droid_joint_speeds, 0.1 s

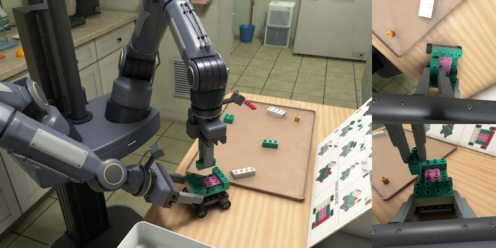R joints 26 52 33 109 64 15 -140, 512 -12 57, 34 80 -49, 92 -39 0, 63. L joints -32 44 -14 82 -10 63 94, 509 43 119, 0 1 -100, 92 -39 0, 14. Torso joints 522. Base. Camera 936 -464 609, -60 62 -51, 72 69 -1

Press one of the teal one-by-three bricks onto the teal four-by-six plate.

[0.00, 0.00, 0.00, 0.00, 0.00, 0.00, 0.00, 0.52, 0.00, 0.04, 0.00, 0.02, 0.00, -0.05, 0.01, 1.00, 0.000, 0.000, 0.000, 0.00]
